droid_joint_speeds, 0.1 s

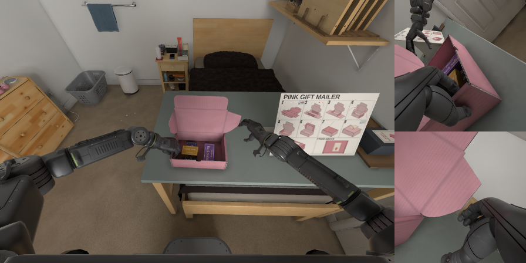R joints 19 52 -39 103 23 -18 37, 568 -214 911, 46 27 -84, 80 28 53, 58, tips 13 4 105, 18 75 105, 4 74 105, -11 75 102, -23 76 91. L joints 54 46 -80 93 96 -40 -62, 489 109 851, 17 -9 -98, -1 100 -10, 4, tips 12 -27 104, 18 -43 105, 4 -45 105, -11 -47 102, -23 -48 92. Torso joints 775. Base. Head 0 50. Camera 130 0 1441, 64 0 -77, 0 -100 0

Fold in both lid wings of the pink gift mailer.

[0.00, 0.00, 0.00, 0.00, 0.00, 0.00, 0.00, 0.28, 0.000, 0.000, 0.000, 0.000, 0.000, 0.000, 0.000, 0.000, 0.000, 0.000, 0.000, 0.000, 0.000, 0.000, 0.000, 0.00, 0.00, 0.00, 0.00, 0.00, 0.00, 0.00, 1.00, 0.000, 0.000, 0.000, 0.000, 0.000, 0.000, 0.000, 0.000, 0.000, 0.000, 0.000, 0.000, 0.000, 0.000, 0.000, 0.000, 0.000, 0.000, 0.00, 0.00, 0.00]
